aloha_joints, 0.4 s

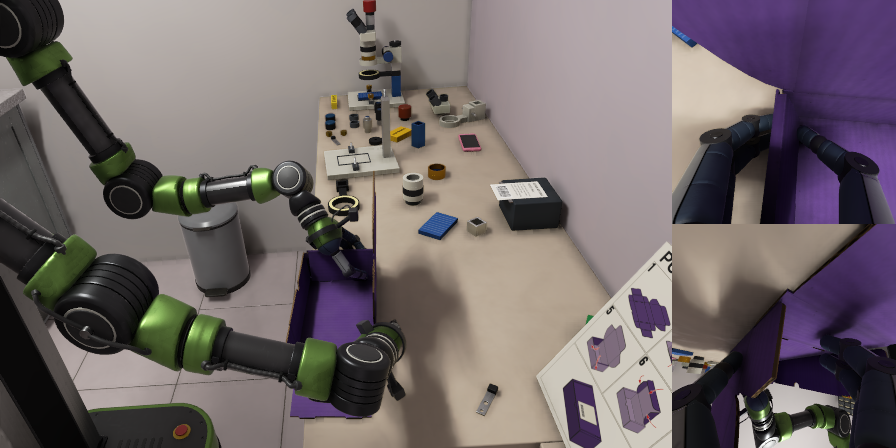R joints 10 36 41 69 -74 135, 645 -125 793, -27 70 -66, -85 -49 -17, 84, tips 0 -54 145, 12 47 145, -12 47 147. L joints -5 12 85 40 -67 71, 670 110 789, 60 1 -80, -7 -100 -7, 19, tips 0 22 144, 12 -14 145, -12 -14 145. Torso joints 582. Base. Camera 647 -809 1482, -2 85 -53, 100 -2 -8
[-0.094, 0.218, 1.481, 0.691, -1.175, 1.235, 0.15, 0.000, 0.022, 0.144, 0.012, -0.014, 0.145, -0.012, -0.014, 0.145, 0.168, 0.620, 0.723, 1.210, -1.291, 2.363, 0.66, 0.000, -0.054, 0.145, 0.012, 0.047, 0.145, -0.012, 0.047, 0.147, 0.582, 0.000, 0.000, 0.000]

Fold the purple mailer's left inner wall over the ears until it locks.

[-0.088, 0.217, 1.477, 0.709, -1.169, 1.225, 0.00, 0.000, 0.012, 0.141, 0.012, -0.003, 0.142, -0.012, -0.003, 0.142, 0.167, 0.613, 0.689, 1.242, -1.281, 2.295, 0.64, 0.000, -0.049, 0.146, 0.012, 0.050, 0.147, -0.012, 0.047, 0.147, 0.581, 0.000, 0.000, 0.000]
